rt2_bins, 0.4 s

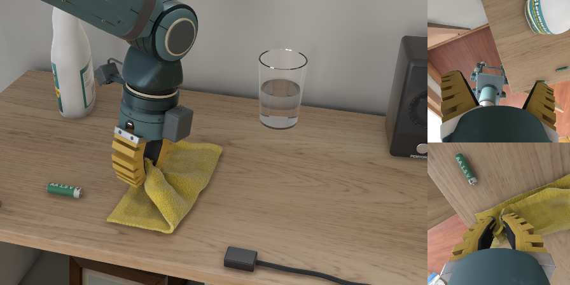R 586 -403 847, -17 7 -98, 97 16 -16, 6. L 547 -26 1000, 0 0 -100, 0 -100 0, 87. Camera 198 -884 1292, 62 56 -55, 67 -74 1

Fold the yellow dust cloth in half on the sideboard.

0 126 134 119 120 171 128 233 128 128 128 128 128 128 1
